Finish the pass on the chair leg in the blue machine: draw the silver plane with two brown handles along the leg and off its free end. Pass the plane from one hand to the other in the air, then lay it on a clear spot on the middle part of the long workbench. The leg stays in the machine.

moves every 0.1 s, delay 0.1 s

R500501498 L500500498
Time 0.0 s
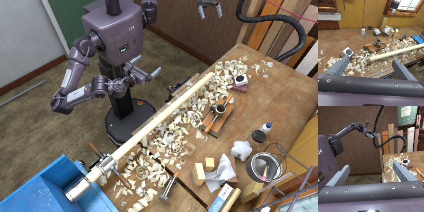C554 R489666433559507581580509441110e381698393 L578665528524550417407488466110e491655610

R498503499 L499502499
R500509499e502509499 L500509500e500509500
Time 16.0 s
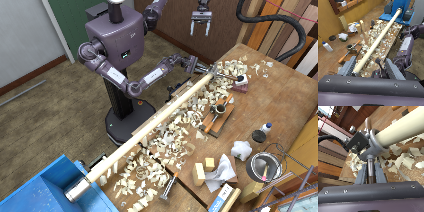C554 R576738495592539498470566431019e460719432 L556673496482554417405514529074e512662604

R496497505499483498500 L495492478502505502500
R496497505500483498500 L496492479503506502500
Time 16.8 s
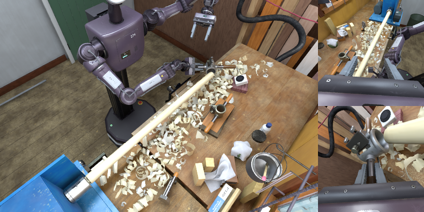C554 R571736501585539537502567425019e454720423 L552667480469557424410507543068e543673582

R474475500500494499500e493499488 L495494484502504501500e509490486
R468466492500492500500 L494495479503505501497e511487483
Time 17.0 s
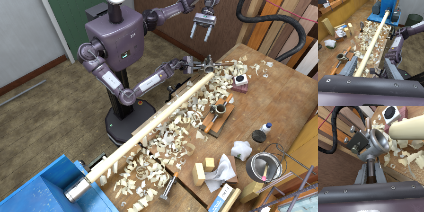C554 R567734502583539540505566425019e453721422 L551666478466557425411506545068e545672579

R470470475500489500500 L493497477503505501500e511488480
R474479461500486499500 L493500478502505501500e509492483
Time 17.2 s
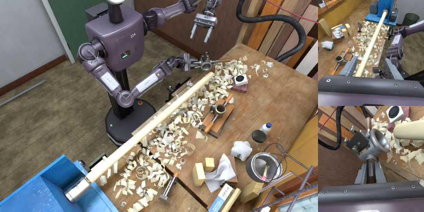C554 R560727501580540545509566426019e450720417 L551665473463559428413504549068e548669574

R477484455500485499500 L494508481502505502497e506495487
R478485454500485500500 L496513485502504501500e503496493
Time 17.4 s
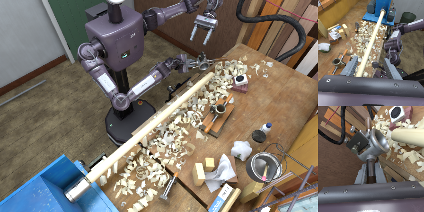C554 R554723493574541554517566427019e446717409 L549665468459560431415502552065e550667570

R479486455500485500500 L497517490501503501500e499498502
R478486454500485500500 L497520494e497503507
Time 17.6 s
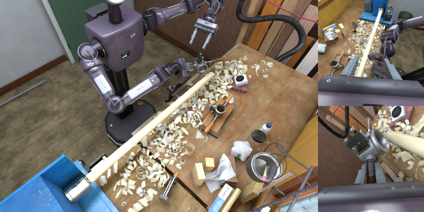C554 R549720483566542562525566429019e441713402 L549668465456560433416500555063e551666568

R478485454500485499500 L497522498500501500500e497507509
R478486453500485499500 L498522499e496505510
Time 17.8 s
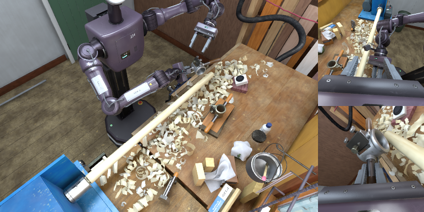C554 R544717473557543570533566433019e438708397 L548673463455560434417500556063e550666569

R477487453500485500500 L498522500e495505510
R477486452500485500500 L498521501500500500497e496507509
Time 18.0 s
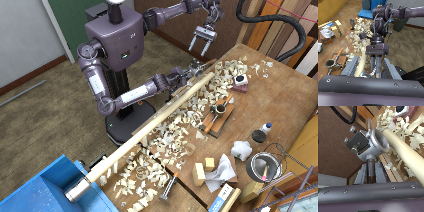C554 R539715463548543576540566437019e435703393 L548678463455560435418500557063e550667571

R477486453500485500500 L498519500
R477486453500486500500e500455488 L499516500
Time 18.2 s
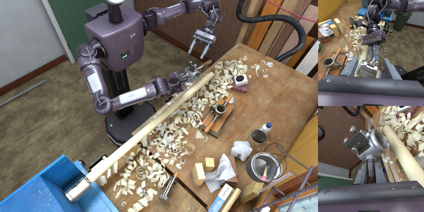C554 R533712450535545583549567444019e434692389 L548684463454560435418499557063e549669573

R478487455500486500500e502445492 L499513500
R479487457500487500500e507441498 L498510501
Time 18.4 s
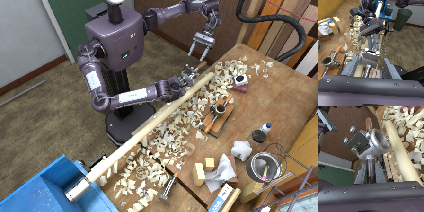C554 R529710443527545585553567448019e434686387 L548687463454560434418499557060e548670573

R483488464500490500500e510448504 L498507501
R488490472500493499500e509458507 L498505501
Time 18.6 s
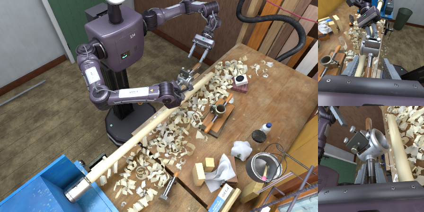C554 R524708434516545588558567454019e436673387 L548690463454560435418499557060e548671574

R493493483
R497496493501500499500 L498500500
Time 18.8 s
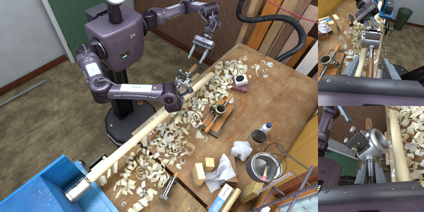C554 R522706428511546588561567457019e438663389 L548691463454560435418499557060e548671574

hold
hold
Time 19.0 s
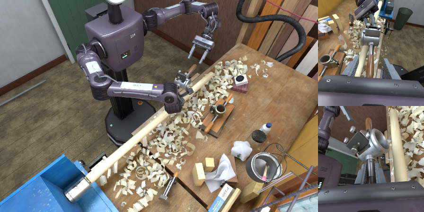C554 R521705427511546588561567457019e438662389 L548691463454560435418499557060e548671575

R499498499
hold
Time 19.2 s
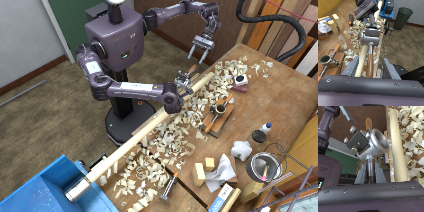C554 R521706427511546588561567457019e438662389 L548691463454560435418499557060e548671575

R498498500 L497499500
hold
hold
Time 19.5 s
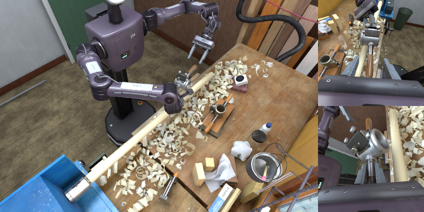C554 R521706427511546588561567457019e438662389 L548691463454560435418499557060e548671575

R498498500
L498499501
hold
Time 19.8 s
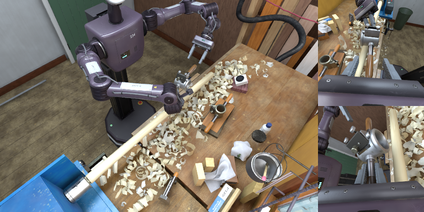C554 R521706427511546588561567457019e438662389 L548691463454560435418499557060e548671575

L495503496500500500495
L490511489
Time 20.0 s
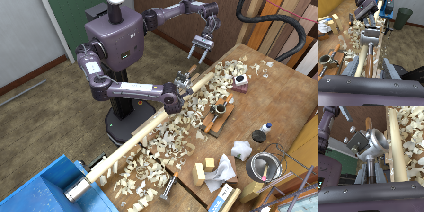C554 R521706427511546588561567457019e438662389 L548691463454560435418499557060e547671575

L485520482499500500487
L482526477
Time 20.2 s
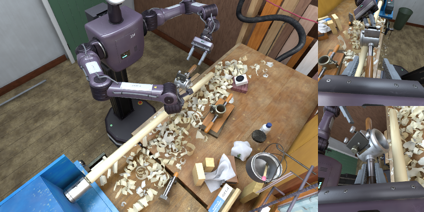C554 R521706427511546588561567457019e438662389 L546693461454560435418499557060e548671574

L482525477499500500483
L485520481
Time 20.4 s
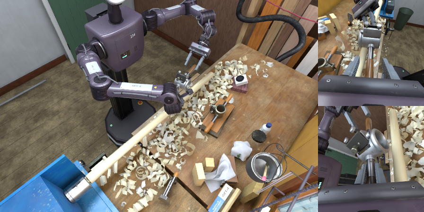C554 R521706427511546588561567457019e438662389 L543699456454560434418500557050e549673572

L488515485500500500496
L489511488
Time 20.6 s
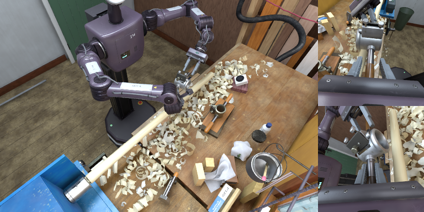C554 R521706426511546588561567457019e438662389 L539704451454559434418500557043e550674570

L492507492
L496503497
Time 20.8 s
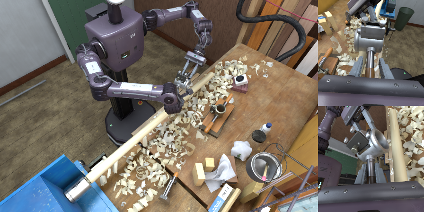C554 R521706427511546588561567457019e438662389 L537707448454559434418500557039e551675568

hold
L498500500500500499461
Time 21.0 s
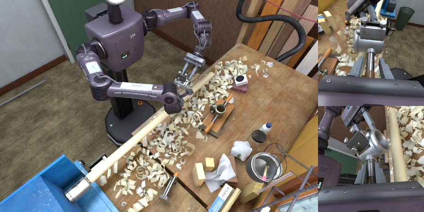C554 R521706426511547587560567456019e438661389 L537708447454560434418500557039e552675567

hold
hold
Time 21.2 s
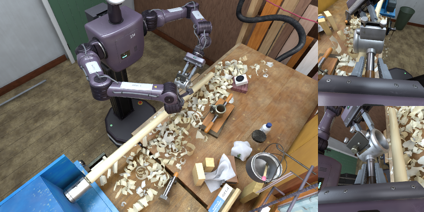C554 R521706427511548587560567456019e438661389 L537708448454560434418500557026e552675567

hold
hold
